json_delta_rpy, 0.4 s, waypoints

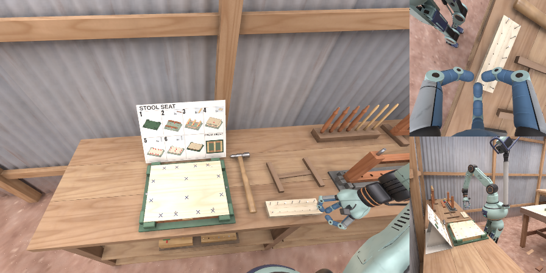R 242 -265 871, 4 42 -91, 99 -11 -1, 16, tips 0 -16 133, 14 8 133, -13 8 133. Base. Head -5 48. Camera 48 203 1564, 67 -6 -74, -9 -100 0

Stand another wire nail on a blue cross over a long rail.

{"arm": {"position": {"x": 33.8, "y": -25.8, "z": 5.4}, "rotation": {"roll": -23.6, "pitch": 2.2, "yaw": 4.8}, "thumb": {"thumb_x": 0.0, "thumb_y": 0.4, "thumb_z": 0.1}, "index": {"index_x": 0.0, "index_y": 0.1, "index_z": -0.1}, "middle": {"middle_x": -0.1, "middle_y": 0.0, "middle_z": -0.1}}}
